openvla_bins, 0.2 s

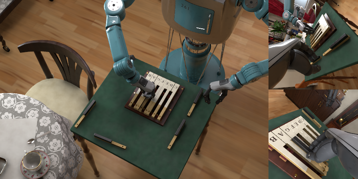R 59 16 1765, 3 44 90, 90 39 -22, 7, tips 15 34 125, 21 57 125, 4 56 124. L 354 51 1660, -14 77 63, 98 20 -3, 22, tips 15 -28 124, 21 -66 125, 5 -65 125. Base. Camera 2406, -4 -49 -87

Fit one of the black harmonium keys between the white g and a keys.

128 128 128 128 128 128 28 127 111 131 129 141 130 128 139 130 128 128 128 128 128 128 58 128 128 128 128 128 128 128 128 128 128 128 128
